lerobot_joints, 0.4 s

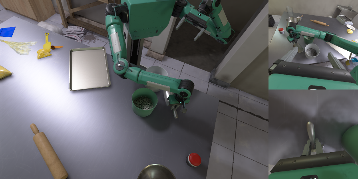R joints 74 10 -61 61 -118 104 56, 733 -62 953, 0 -1 -100, -21 -98 0, 16. L joints 76 38 -34 130 -92 82 27, 457 64 1266, 38 -75 -54, -88 -47 4, 110. Torso joints 626. Camera 1036 -502 1786, -50 25 -83, 34 94 8
{"right_j1.pos": 73.9, "right_j2.pos": 9.6, "right_j3.pos": -61.0, "right_j4.pos": 61.1, "right_j5.pos": -117.7, "right_j6.pos": 103.9, "right_j7.pos": 56.3, "right_grip.pos": 15, "left_j1.pos": 76.1, "left_j2.pos": 37.8, "left_j3.pos": -33.7, "left_j4.pos": 130.4, "left_j5.pos": -92.4, "left_j6.pos": 81.6, "left_j7.pos": 27.2, "left_grip.pos": 100, "t1.pos": 626.2}

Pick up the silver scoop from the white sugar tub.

{"right_j1.pos": 86.6, "right_j2.pos": 9.3, "right_j3.pos": -69.4, "right_j4.pos": 56.0, "right_j5.pos": -110.7, "right_j6.pos": 107.0, "right_j7.pos": 54.9, "right_grip.pos": 0, "left_j1.pos": 76.2, "left_j2.pos": 37.7, "left_j3.pos": -33.7, "left_j4.pos": 130.5, "left_j5.pos": -92.4, "left_j6.pos": 81.6, "left_j7.pos": 27.4, "left_grip.pos": 100, "t1.pos": 626.3}
